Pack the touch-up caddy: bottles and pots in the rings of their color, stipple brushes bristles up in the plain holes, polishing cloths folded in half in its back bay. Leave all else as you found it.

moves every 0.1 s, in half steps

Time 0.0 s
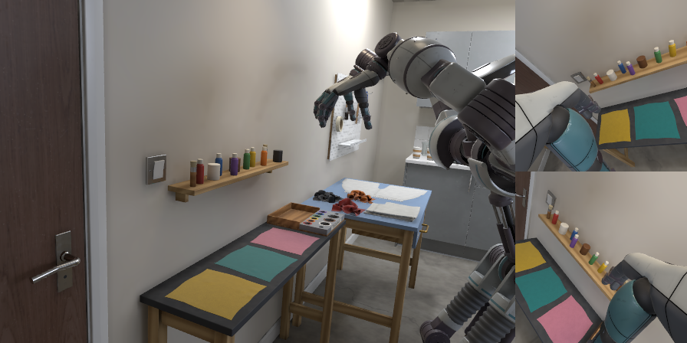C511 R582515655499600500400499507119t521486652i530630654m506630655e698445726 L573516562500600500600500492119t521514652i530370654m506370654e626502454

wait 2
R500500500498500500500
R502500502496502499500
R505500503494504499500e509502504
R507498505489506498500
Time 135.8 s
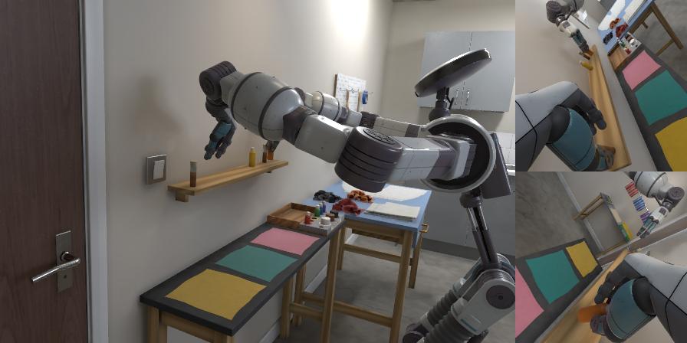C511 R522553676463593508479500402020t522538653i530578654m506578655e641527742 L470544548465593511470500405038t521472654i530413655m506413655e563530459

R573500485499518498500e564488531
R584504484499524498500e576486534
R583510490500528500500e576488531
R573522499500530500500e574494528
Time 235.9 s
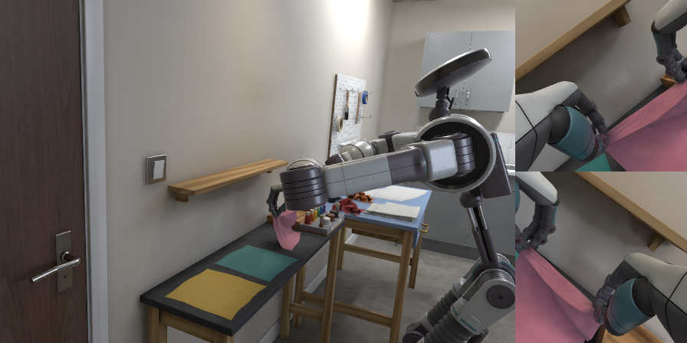C511 R554617691477597507407476529000t522553651i530569654m506567653e677549754 L529616648481597515577524441000t523445651i530428653m507438654e536559510

R493446507503500510500e512486503 L498448504507500510500
R492442506504500512500e512484503 L498442504507500510500
R498448504504500512500e511486502 L501446502506500508500
R499446506503500510500 L502444503507502510500
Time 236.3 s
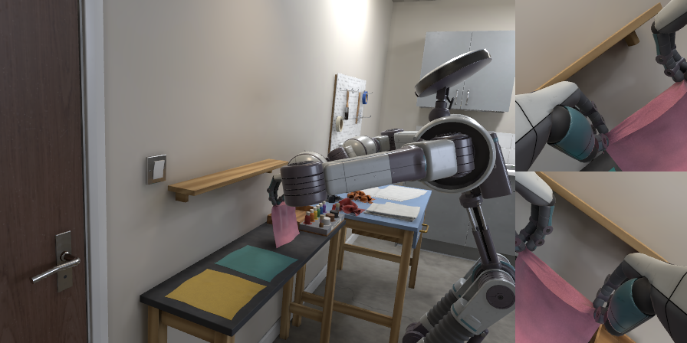C511 R552606692470595510410468528000t522553651i530569654m506566653e680546755 L529605648474595519575532442000t523445651i530428653m507438654e536556509

R501444504503500510500 L502444503507500510500e498480497
R502446503503500510500 L505446504506500508500e497478495
R505446507503500510500 L506446505506500508500e497480502
R507448510504500509500 L507450510505500507500e496484508
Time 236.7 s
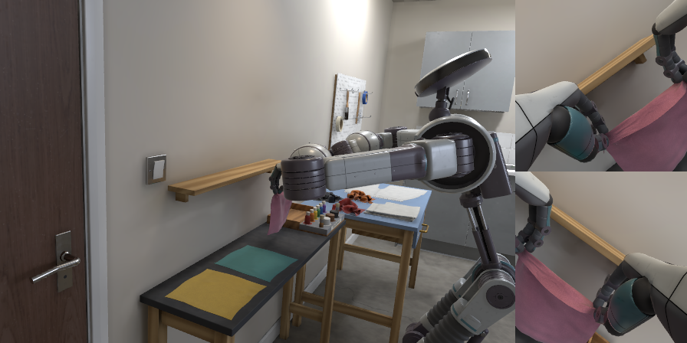C511 R552594693463592511412461528000t522553651i530569654m506566653e684543755 L529593649469592524573539444000t523445651i530428653m507438654e536552508

R511456519503500508500 L512458521505500507500e492490520
R515464528502500506500 L516466530505500507500e490494534
R521478539501500504500 L522480541e486500546
R524488547 L524488547501500502500e486502556
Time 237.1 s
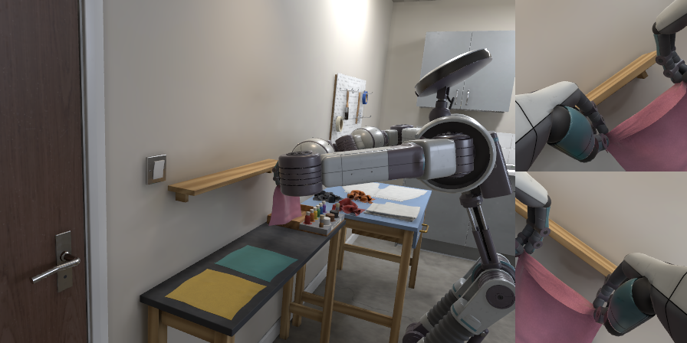C511 R555586698459590513414457527000t522553651i530569654m506566653e692540756 L532586655465590527571544445000t523445651i530428653m507438654e534550514

R527496552500500503500 L526496553e486504564
R528498556 L526498557501500502500e487506571
R532500563 L531500564e488508580
R534502569 L534502569e491510587
